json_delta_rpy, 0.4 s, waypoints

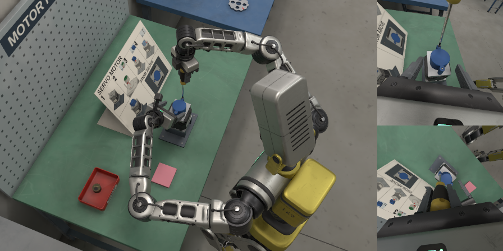R 517 -82 332, 0 0 -100, -95 31 0, 33. L 504 -5 200, 5 -82 -57, -100 -6 1, 80. Base. Camera -2 580 1442, 29 -40 -87, -77 -64 4

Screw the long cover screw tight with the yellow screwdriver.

{"right": {"position": {"x": -0.6, "y": 1.7, "z": -4.0}, "rotation": {"roll": 0.1, "pitch": -0.2, "yaw": -55.7}, "grip": 0.21}, "left": {"position": {"x": 0.6, "y": 0.0, "z": -0.3}}, "base": {"forward": -0.2, "left": 0.0, "turn_left": 0.0}}
